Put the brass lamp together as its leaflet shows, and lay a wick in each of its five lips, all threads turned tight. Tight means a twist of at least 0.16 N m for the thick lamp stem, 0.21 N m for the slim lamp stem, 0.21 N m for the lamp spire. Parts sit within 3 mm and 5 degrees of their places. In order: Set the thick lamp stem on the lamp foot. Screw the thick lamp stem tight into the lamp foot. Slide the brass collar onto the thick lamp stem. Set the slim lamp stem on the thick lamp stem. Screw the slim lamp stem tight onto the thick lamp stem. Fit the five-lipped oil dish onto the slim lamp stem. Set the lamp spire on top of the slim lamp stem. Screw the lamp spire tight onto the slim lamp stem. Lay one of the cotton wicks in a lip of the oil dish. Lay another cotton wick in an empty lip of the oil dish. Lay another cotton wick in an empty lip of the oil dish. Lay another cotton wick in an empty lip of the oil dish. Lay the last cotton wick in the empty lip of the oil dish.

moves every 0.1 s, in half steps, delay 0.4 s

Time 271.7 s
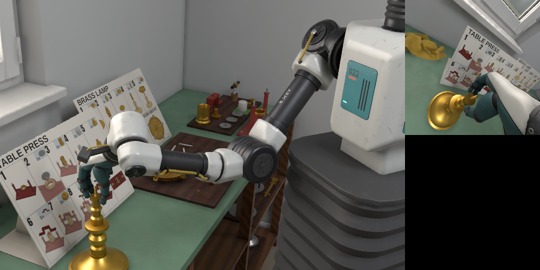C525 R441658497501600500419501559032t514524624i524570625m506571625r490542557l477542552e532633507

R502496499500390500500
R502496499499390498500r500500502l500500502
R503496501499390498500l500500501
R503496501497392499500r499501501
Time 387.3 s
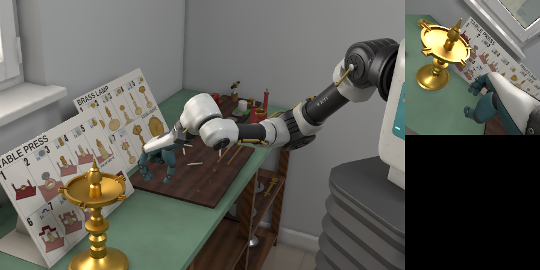C525 R476660524499600501404499528033t515522624i524571625m506571625r491540566l478539560e567631559

R484576569499466503500
R483570564501466502500
R484560553500470500500
R485548543500478500500
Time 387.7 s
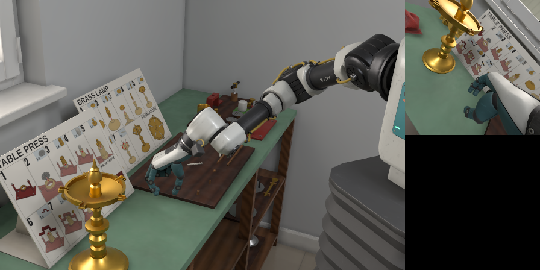C525 R479677537501600500400501501033t515522624i524571625m506571625r491540566l478539560e570607578

R489534529501484502500
R495514512
hold
hold
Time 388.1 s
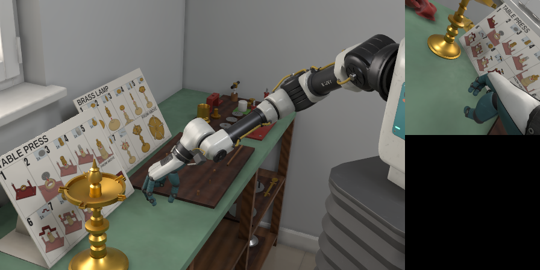C525 R476693551500600500403500476033t515522624i524571625m506571625r491540566l478539560e572614575

hold
hold
hold
R500498496
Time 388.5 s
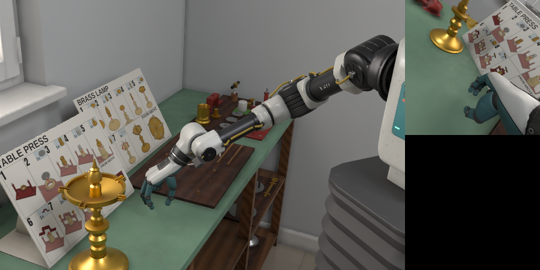C525 R474698555500600500405500470033t515522624i524571625m506571625r491540566l478539560e570617572

hold
hold
hold
hold
B499497497
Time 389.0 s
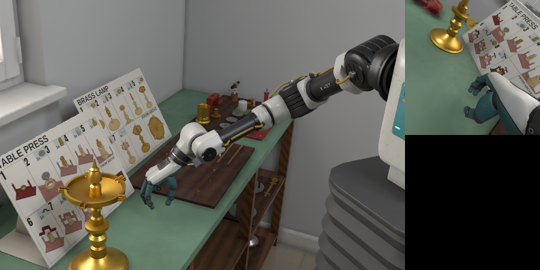C525 R474698555500600500405500470033t515522624i524571625m506571625r491540566l478539560e570617572

B496492494
B494488490
B492483486
B490479483
R503496498500498500500 B488475480
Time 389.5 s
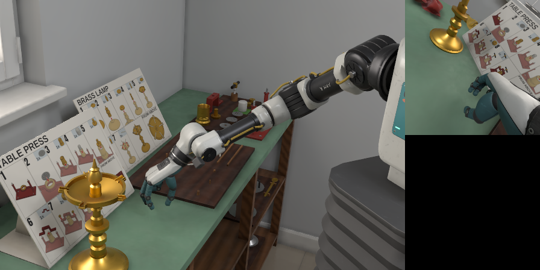C525 R474698556500600500405500470033t515522624i524571625m506571625r491540566l478539560e571617572

B486473477
B485470475
B484468473
R501496497 B483466472
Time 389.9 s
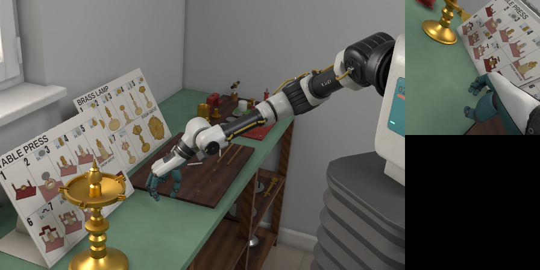C525 R478698569500600500403500474033t515522624i524571625m506571625r491540566l478539560e575618582

B483465471
B482465471
B482466471
B483466471
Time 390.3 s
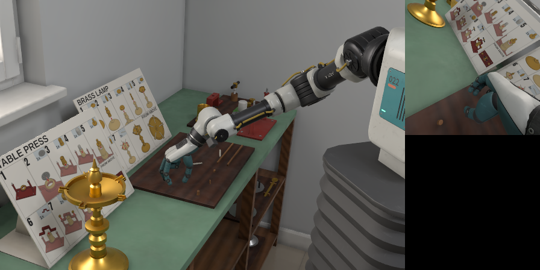C525 R487698594500600500402500480033t515522624i524571625m506571625r491540566l478539560e584617599

B484468473
B485470475
B486472477
B488476480
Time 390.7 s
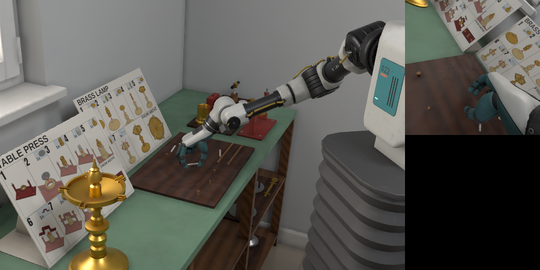C525 R499698623500600500401500489033t515522624i524571625m506571625r491540566l478539560e597617619

B490479483
B492483486
B494487489
B496492493
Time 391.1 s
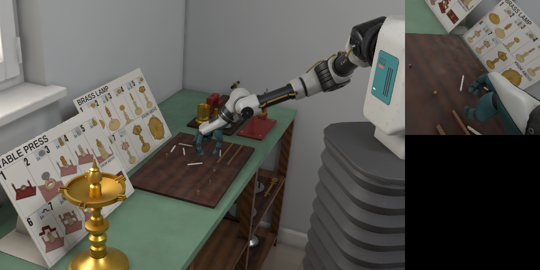C525 R512698647500600500400500497033t515522624i524571625m506571625r491540566l478539560e609617635

hold
hold
hold
hold
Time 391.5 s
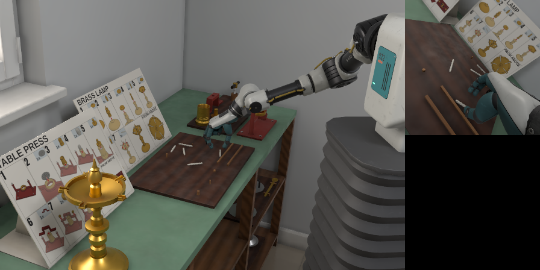C525 R520698660500600500400500502033t515522624i524571625m506571625r491540566l478539560e617617644

hold
Rt500503500i500497500m501497500
R502500499t500511500i500489500m501489500
R504504500i500489500
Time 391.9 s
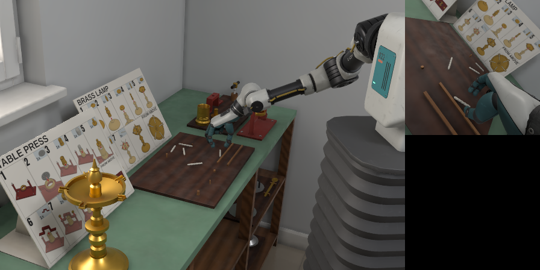C525 R521698661500600500400500502033t515522624i524571625m506571625r491540566l478539560e618617645

R504506500t501502500i500499500m500499500
R504506500t500499500i500499500m500498500
R503506501t500502500i500498500m500498500
R503508501t500503500
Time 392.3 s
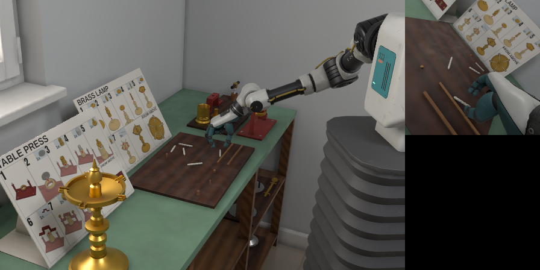C525 R521698661500600500400500502027t515525624i524567625m507567625r491540566l478539560e617618645

R502508499500502500500t500504500
R502508499t501508498i499495499m499495499r499500499l501500499
R502508499t500500501i500499500m499500500r499500500l501500500
R502506499t500504499i500498499m500498499
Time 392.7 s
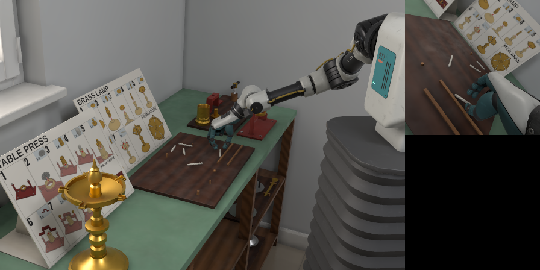C525 R522700662500600500400500502017t515530624i524562626m507562625r491540566l478539560e618619644

R501504497t499498501i500502501m500502501
R501502497t500499500
hold
R501496497m500501500
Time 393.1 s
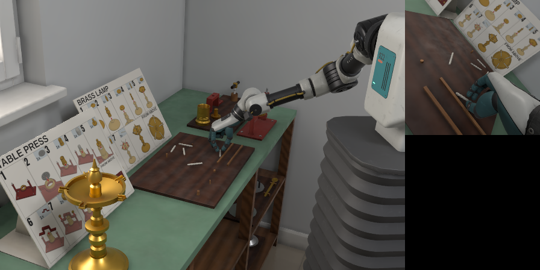C525 R522703662500600500400500503006t516536623i523557625m506557625r490540566l479539559e617621642

Rt500498501i501502500
hold
Rt500498501
hold
Rt500498500
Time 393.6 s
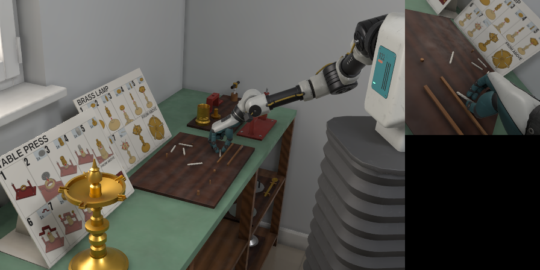C525 R523704662500600500400500503008t515536624i523558626m506559626r490540566l479539560e617622642

Ri500499500
hold
R499498498500496500500
R496498497500490500500
R495498498500482500500
R490498499500476500500
R487498498502470499500
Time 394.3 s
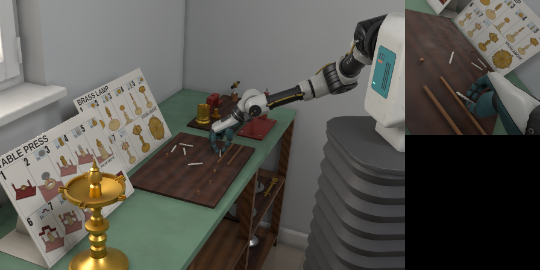C525 R522704662500600500400500503010t515534624i524559626m506559625r490540566l479539560e617622642

R486498499500466500500
R487500498500466500500t499501500
R488500495500470500500
R493498495500480500500t499502500
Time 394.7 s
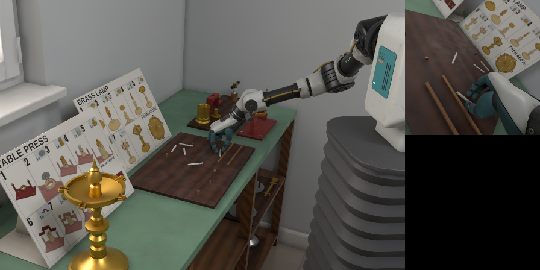C525 R521704662500600500400500491011t516533624i524559625m506559625r490540566l479539560e614621642

R494500497501488502500t499503500
R496500497501492502500t499503500
hold
R501500497500500500500t498503499
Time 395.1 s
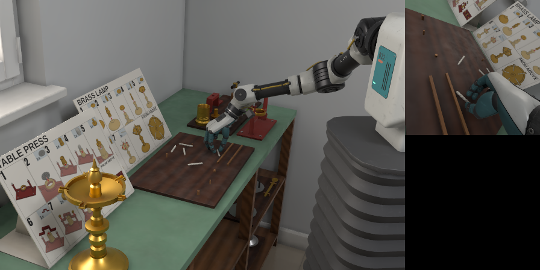C525 R519704662500600500405500470012t516532625i524559625m506559625r490540566l479539560e606622641

hold
hold
hold
Rt500501500
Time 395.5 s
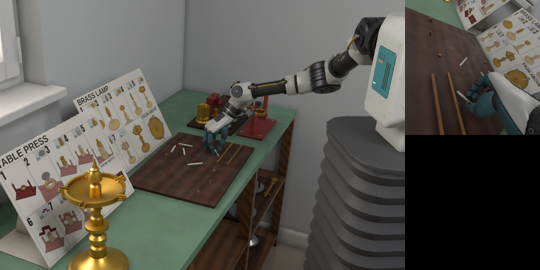C525 R518704662500600500408500461011t515533625i524559625m506559625r490540566l479539560e604622640

hold
R502498499
R503494498
R501484497t501500500
R499470498t501499500
R499462498
R501464497t500499500
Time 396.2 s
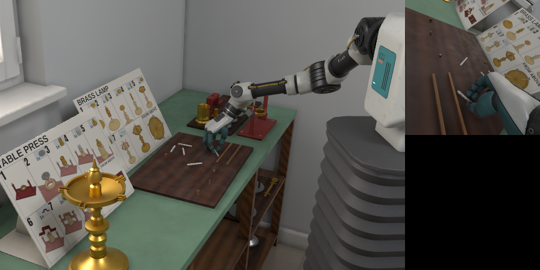C525 R518704662500600500408500462008t514536624i524559625m506559625r490540566l479539560e604622640

R501476497t500499500
R501490497
hold
hold
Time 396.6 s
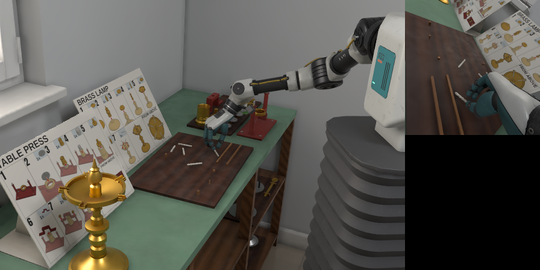C525 R518700662500600500408500462009t515535624i524559625m506559625r490540566l479539560e606618643

Ri499501500
Rt500494501i500509502m500496497
Rt500480503i499524503m499486483
Rt500464501i497536501m499483465
Rt501464499i494536497m499489461
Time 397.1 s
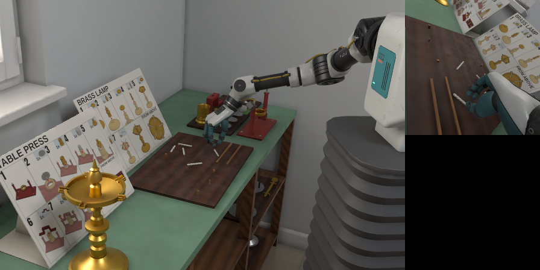C525 R518697662500600500408500462010t515534624i524559625m506559625r490540566l479539560e607616645

Rt500471496i494525495m500497470
Ri494512496m501500485
Rm501499494
Rm501501495
